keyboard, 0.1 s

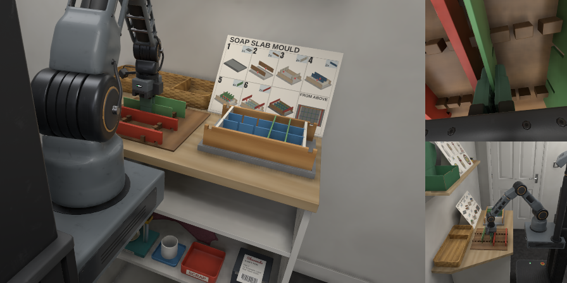R -175 368 910, 0 100 0, 32 0 95, 3. Base. Camera 415, 5 46 89, 99 -11 0

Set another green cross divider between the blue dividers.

> r16 x3
